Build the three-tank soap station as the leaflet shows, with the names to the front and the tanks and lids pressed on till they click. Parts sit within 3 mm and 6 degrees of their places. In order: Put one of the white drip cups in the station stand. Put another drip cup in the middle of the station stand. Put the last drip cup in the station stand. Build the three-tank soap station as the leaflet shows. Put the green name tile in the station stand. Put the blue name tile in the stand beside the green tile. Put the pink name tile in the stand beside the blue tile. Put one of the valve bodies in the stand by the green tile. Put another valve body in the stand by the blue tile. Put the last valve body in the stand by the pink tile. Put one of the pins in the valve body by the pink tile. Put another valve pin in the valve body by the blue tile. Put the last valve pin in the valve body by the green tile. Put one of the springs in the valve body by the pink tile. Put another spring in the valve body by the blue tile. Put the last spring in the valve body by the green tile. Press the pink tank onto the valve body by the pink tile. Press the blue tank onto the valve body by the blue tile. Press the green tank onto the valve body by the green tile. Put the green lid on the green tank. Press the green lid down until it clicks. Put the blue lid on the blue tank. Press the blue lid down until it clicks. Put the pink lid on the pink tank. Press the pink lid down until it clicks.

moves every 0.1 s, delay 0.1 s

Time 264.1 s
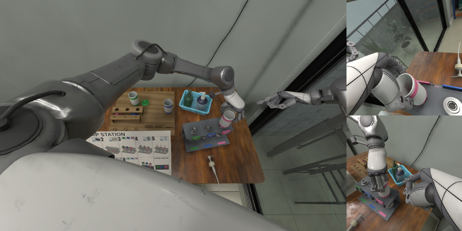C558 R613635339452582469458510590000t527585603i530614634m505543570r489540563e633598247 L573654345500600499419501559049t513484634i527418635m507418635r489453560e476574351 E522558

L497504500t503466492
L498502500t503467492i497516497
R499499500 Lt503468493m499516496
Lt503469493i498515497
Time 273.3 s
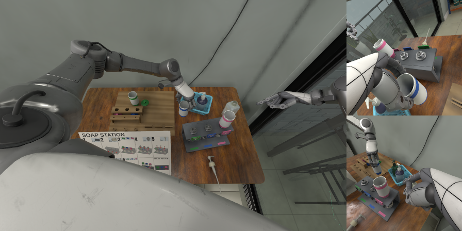C558 R614636338452582469458510590000t527585603i530614634m505543570r489540563e633598246 L519661366500600501417499555050t513484634i526417635m507417635r489455561e429574352 E522558

L538474468499503500500t502470493i498515497m499514496
L537474468500503499500t503466492i498516497m499515496
L536475468500503499500t503465491i498517496m500516495
L535478469500503500500t503465491
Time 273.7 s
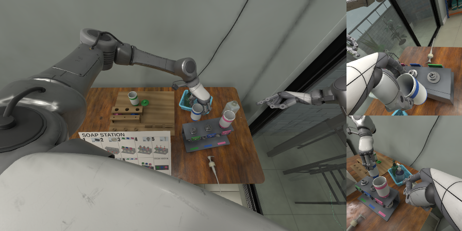C558 R614636338452582469458510590000t527585603i530614634m505543570r489540563e633598246 L535650353500600500419499559049t513483634i526417635m506418635r489453560e439567355 E522558

L533483470499503500500t503466492i498517497m500516496
L526494477499503499500t503468492m499515496
L517504484500503499500t502469493i497516497m499514496
L507506492t502471494i497515498
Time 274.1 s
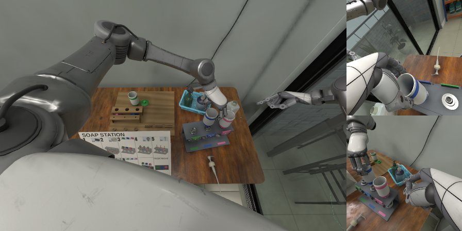C558 R613636338452582469458510590000t527585603i530614634m505543570r489540563e633598246 L549644341499600500422500562049t513483634i527417635m507418635r489453560e451563357 E522558

Lt502473495i498514498m500512497
Lt502474495
Lt502475495i499513497
Lt501476495m501511497
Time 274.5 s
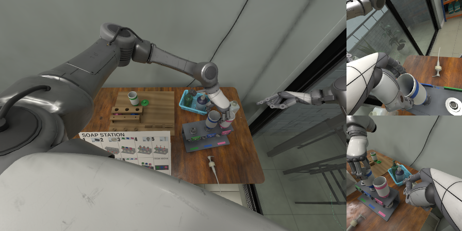C558 R613636338452582469458510590000t527585603i530614634m505543570r489540563e633598246 L551646339500600500423500563050t513484634i526417636m506418635r489453560e454565356 E522558

L498500501498500501500t502475495i498513498
L498502502497500501500t502472494i498515498m500513497
L498505501498500501500t502469493i498516497m500514496
L498508500t502469493
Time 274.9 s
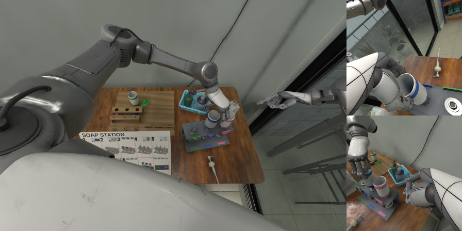C558 R613636338452582469458510590000t527585603i530614634m505543570r489540563e633598246 L551646340499600498423501563050t513483634i526417635m507418635r489453560e454566356 E522558

L498508499t502469493
L499507499t502470493
L499505499t502471493i497515497
L498505499t502471494
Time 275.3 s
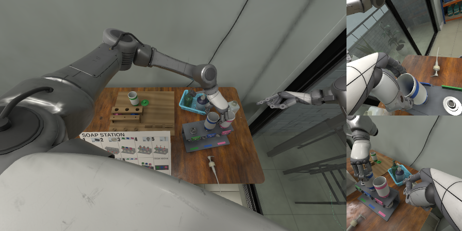C558 R613636338452582469458510590000t527585603i530614634m505543570r489540563e633598246 L551650340498600497423501563049t513483634i527418635m507418635r489453560e455568355 E522558

L498506500t502471494m499513497
Lt502470493
Lt502469493
Lt502469493i498516497m500514497
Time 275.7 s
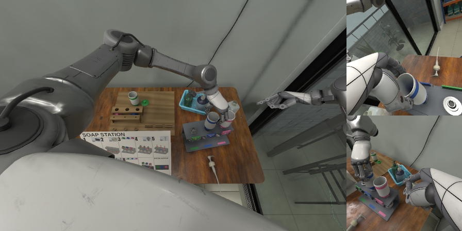C558 R614636339452582469458510590000t527585603i530614634m505543570r489540563e633598247 L551650340499600497423501563049t513484634i526417635m506418635r489453560e455569356 E522558

Lt502468493
Lt502468493m500514496
R499499500 Lt502468493
Lt502469493
Lt502469493
Lt502468493
Lt502468493
Lt502468493
L498503499t502468493m500514497
R499499500 L498500499t502468493
L499496500t502468493
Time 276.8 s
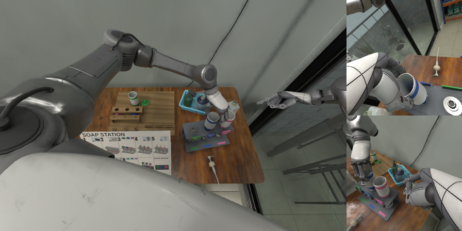C558 R614636339452582469458510590000t527585603i530614634m505543570r489540563e633598247 L551650340498600497423501563049t513483634i526417635m507418635r489453560e455569356 E522558

L499493500t502469493
L498493499t502470493m500514496
L498495498t502471493i498515497m500513496
Lt502471494
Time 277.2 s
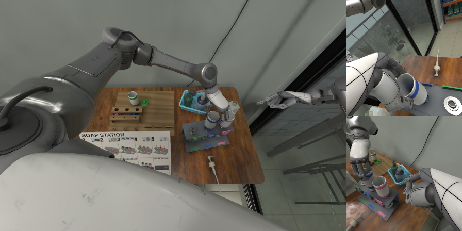C558 R613636338452582469458510590000t527585603i530614634m505543570r489540563e633598246 L551648340498600497423500563049t513484634i526417635m507418635r489453560e454567356 E522558

Lt502472494
Lt501472494
R498499500 L499501500t501472495i498514498m500512497
L499503499501500499500t501472495
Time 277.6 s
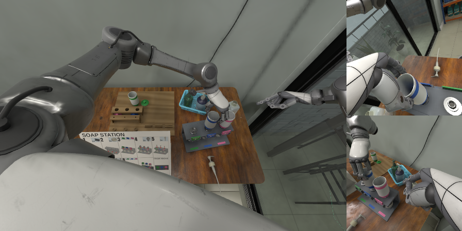C558 R613636338452582469458510590000t527585603i530614634m505543570r489540563e633598246 L551648340498600497423500563050t513484634i526417635m507418635r489453560e454567356 E522558

L499505499501500498500t501472495
L498505499501500499500t501472494
L498505499t501473494
L499505499t501473494
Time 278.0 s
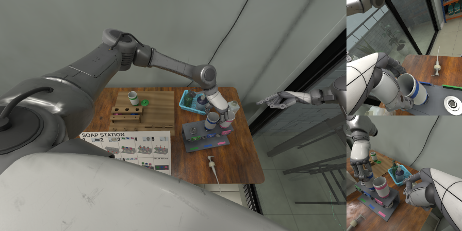C558 R613635339452582469458510590000t527585603i530614634m505543570r489540563e633598246 L551650340500600498423501563050t513484634i526417636m507418635r489453560e454569355 E522558

L499504499t501473494
Lt501472494
Lt501472494
Lt501472494
Lt501472494
Lt501473494
L498500499t501473494
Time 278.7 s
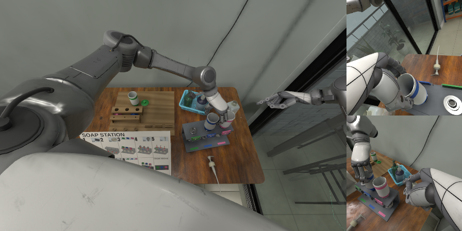C558 R613636339452582469458510590000t527585603i530614634m505543570r489540563e633598246 L551651340500600498423501563050t513483634i526417636m507418636r489453560e455570355 E522558

L498503499t501473494
L499505499t501473494
L499506500t501473494
L498507500t501473494
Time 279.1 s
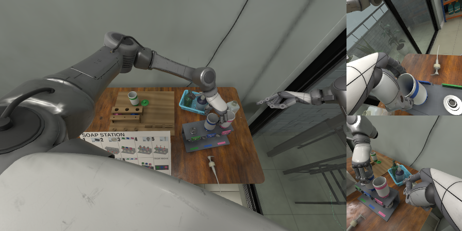C558 R613636339452582469458510590000t527585603i530614634m505543570r489540563e633598246 L551653340500600498423501563050t513483634i526417636m507418636r489453560e455571355 E522558

L497509499t501472494i498515497
L497512500t501471494m500513497
L497513500t503469493i498515497m500515496
L497513500t503467492i498516497
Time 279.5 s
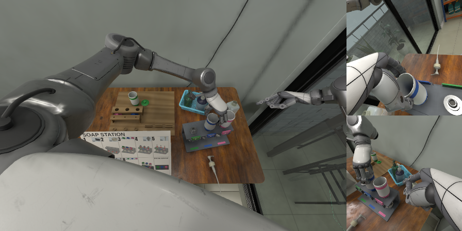C558 R614636339452582469458510590000t527585603i530614634m505543570r489540563e633598247 L551654340500600499423501563049t513484634i526418635m507418635r489453560e455572355 E522558

L497512500t503466492m500515496
L497510500t503465492i498517497m500516496
L497506500t503465492
L497503500t503465492
Lt503466492i498516497m500515496
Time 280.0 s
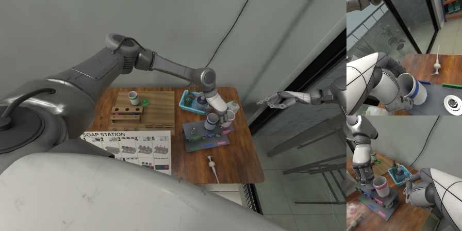C558 R614636339452582469458510590000t527585603i530614634m505543570r489540563e633598247 L551653340500600498423501563049t513484634i526418635m507419635r489453560e455572355 E522558

Lt503467492
Lt503469493i498515497m500514496
Lt503469493
L499499500500500500500t503470493
Lt503470493
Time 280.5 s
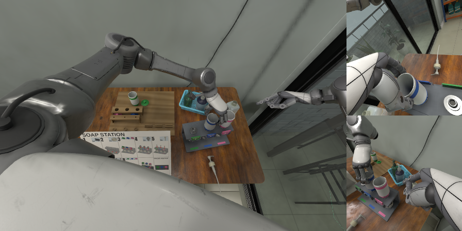C558 R613635339452582469458510590000t527585603i530614634m505543570r489540563e633598247 L551653340500600498423501563049t513484634i526418635m507419635r489453560e455571355 E522558

Lt503470493
Lt503470493
L499499499t503470493
Lt503470493
Lt503470493
Lt503470493
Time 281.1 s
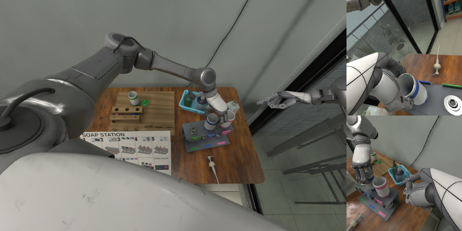C558 R613635339452582469458510590000t527585603i530614634m505543570r489540563e633598246 L551653340500600498423501563049t513484634i527418635m507419635r489453560e455571355 E522558

Lt503471494i498514498m499513496
L498500499t501486498i499507499m500506498
L497503500t500501500i500499500m501500500
L497504500m501500500
Lt500501500m500499500
Lt500501500i499500500
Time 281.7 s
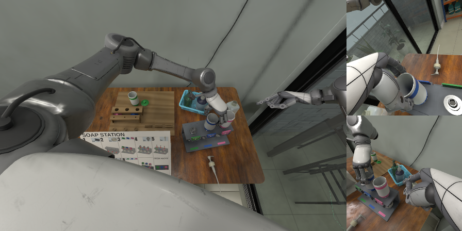C558 R613636339452582469458510590000t527585603i530614634m505543570r489540563e633598247 L551654340500600498423501563053t513486634i527416635m507417635r489453560e455571355 E522558

Lt500501500i500499500m500499500
Lt499505500i500495500m500495500r500501501
Lt499506500i500491500m500491500r500502505
Li499491500m500490500r500503507
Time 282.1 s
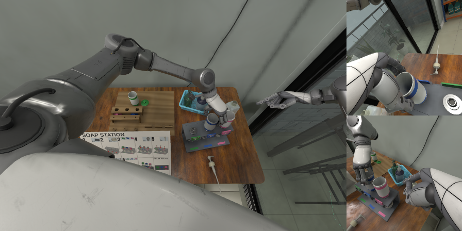C558 R613636339452582469458510590000t527585603i530614634m505543570r489540563e633598246 L551654340500600498423501563059t512488634i527413635m507413635r489453561e455572355 E522558

Li499496500m500495500r500503507
Lr500501505
Lr500500504
L499498499m500501500
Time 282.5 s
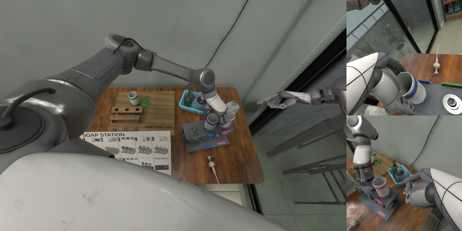C558 R613636339452582469458510590000t527585603i530614634m505543570r489540563e633598246 L551654340500600498423501563069t512492634i526406635m507406635r489457569e455572355 E522558

Lt500499500
L498491499
L498481499
L498473500500499500500
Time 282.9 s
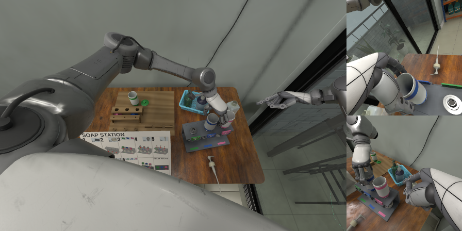C558 R613636338452582469458510590000t527585603i530614634m505543570r489540563e633598246 L551652340500600498423501563069t512492634i526407635m507407635r489456571e454571355 E522558

L496469501500497500500
L484475507500494500500
L467486516500491500500
L455499523500490500500
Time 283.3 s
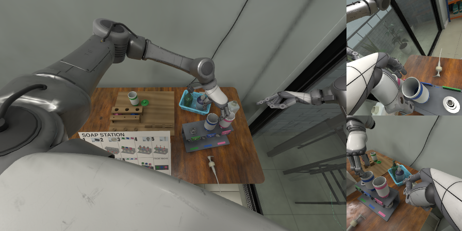C558 R613636339452582469458510590000t527585603i530614634m505543570r489540563e632598247 L546641342500600499419500558068t512491634i526407635m507407635r489456571e449562357 E522558

L451507525500491500500
L452511524499492500500
L453511524500491500500
L454511524500491500500
